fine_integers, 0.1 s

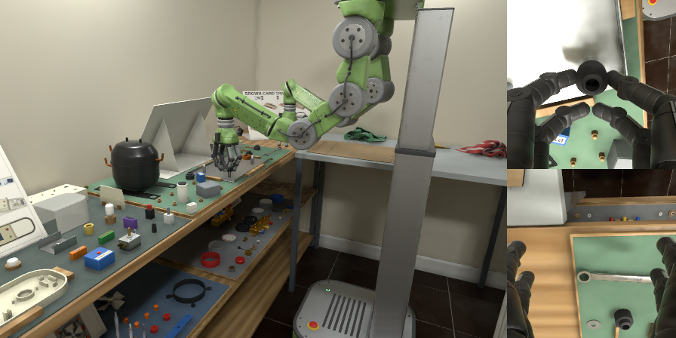R 442 -326 882, 0 0 -100, 0 100 0, 126, tips 18 -74 147, 18 74 147, -18 74 147, -18 -74 147. L 497 202 877, -3 2 -100, -97 26 3, 26, tips 18 21 146, 18 -21 146, -18 -9 142, -18 9 142. Base. Camera -93 1272 1248, 39 -87 -29, -91 -42 2
44239,-32647,88155,0,-31398,-20,12610,1842,-7383,14668,1842,7365,14673,-1842,7366,14673,-1842,-7365,14673,49653,20168,87706,19045,-24846,-559,2575,1837,2078,14625,1842,-2097,14641,-1842,-892,14243,-1842,884,14235,0,0,0

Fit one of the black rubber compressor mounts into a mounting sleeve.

44206,-32645,88171,-1,-31397,-10,12610,1842,-7381,14668,1842,7362,14674,-1842,7362,14675,-1842,-7362,14674,49542,19944,87643,19038,-24856,-562,1075,1843,1142,14314,1842,-764,14203,-1842,-831,14239,-1842,914,14182,1,-12,-1
